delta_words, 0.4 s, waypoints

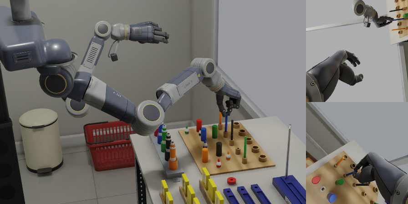R 245 804 1679, 0 100 0, 90 0 44, 0, tips 15 37 124, 16 55 126, 6 44 71, -10 40 63, -21 39 57. L 10 582 1900, 69 41 59, -72 34 61, 33, tips 15 -22 124, 24 -71 125, 6 -71 125, -10 -40 66, -21 -39 59. Base. Camera 905, -2 41 91, 100 4 0

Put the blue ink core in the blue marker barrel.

R left 1 up 2t502512497i502488496m500500496r500500496l500500497 L right 0 close 1t500500500i500500500m500500500r500500500l500500500 B500500500
